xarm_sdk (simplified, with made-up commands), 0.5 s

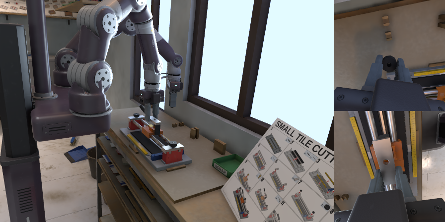R 346 -55 143, 2 0 -100, -100 1 -2, 25. L 543 98 145, 1 0 -100, -36 -93 0, 27. Base. Camera -117 -946 497, 49 82 -30, 86 -50 6
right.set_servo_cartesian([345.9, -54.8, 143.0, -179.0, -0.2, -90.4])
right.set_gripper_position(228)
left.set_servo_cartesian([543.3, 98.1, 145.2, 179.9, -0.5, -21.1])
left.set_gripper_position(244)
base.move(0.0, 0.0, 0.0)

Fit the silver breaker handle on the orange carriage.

right.set_servo_cartesian([346.0, -54.4, 115.9, -178.8, -0.2, -90.4])
right.set_gripper_position(0)
left.set_servo_cartesian([543.1, 98.1, 145.4, 180.0, -0.5, -21.1])
left.set_gripper_position(0)
base.move(0.0, -0.1, 0.0)
